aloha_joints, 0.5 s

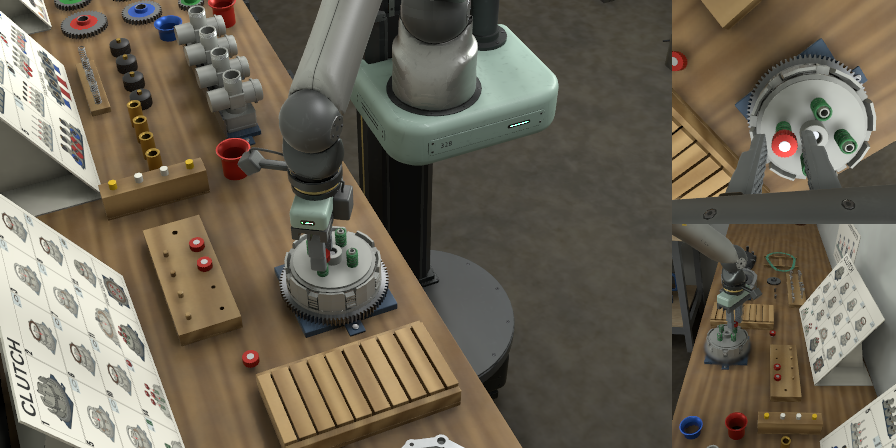R joints 34 26 -12 106 6 49 73, 396 -337 109, 0 0 -100, -85 53 0, 31. Torso joints 484. Base. Camera 1284 -608 1024, -69 23 -68, 36 93 -5
[0.595, 0.446, -0.202, 1.856, 0.113, 0.853, 1.273, 0.28, 0.484, 0.000, 0.000, 0.000]

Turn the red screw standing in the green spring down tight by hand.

[0.788, 0.436, 0.038, 1.859, -0.025, 0.844, 0.223, 0.28, 0.484, 0.000, 0.000, 0.000]
